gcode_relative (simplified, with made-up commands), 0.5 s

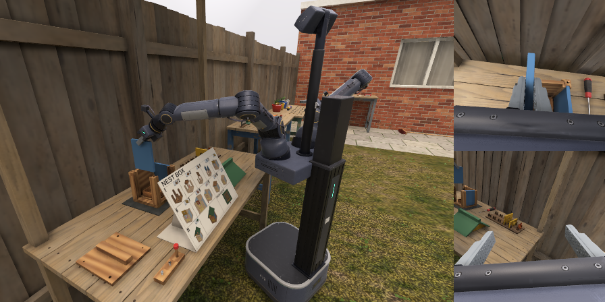R 255 -391 404, 63 77 -7, 74 -58 35, 110. L 327 773 339, 69 36 -63, 47 -88 0, 11. Base. Camera -634 1041 641, 73 -58 -35, -62 -78 0

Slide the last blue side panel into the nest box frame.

T1 G91 G1 X0.7 Y0.5 Z0.0
T2 G91 G1 X16.3 Y8.7 Z-19.9 A0.0 B0.0 C0.0 S0.4
